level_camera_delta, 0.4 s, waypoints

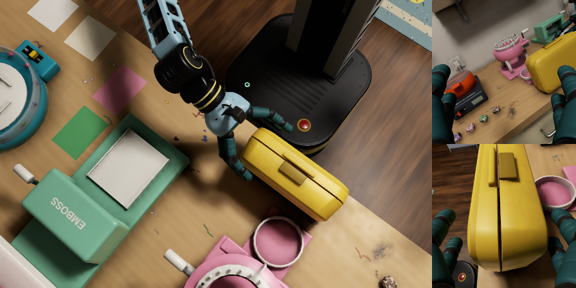R 71 798 233, 67 54 -50, -65 11 -75, 104, tips 19 -60 131, 19 59 131, -19 59 131, -19 -59 132. L 421 678 189, -87 7 -49, -42 43 80, 112, tips 19 66 131, 19 -66 131, -19 -66 131, -19 66 131. Camera 902, -2 96 29, 100 2 0

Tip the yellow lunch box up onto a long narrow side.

R461461533500500500503t500499500i500502500m500502500r500498500 L500500500500500500500
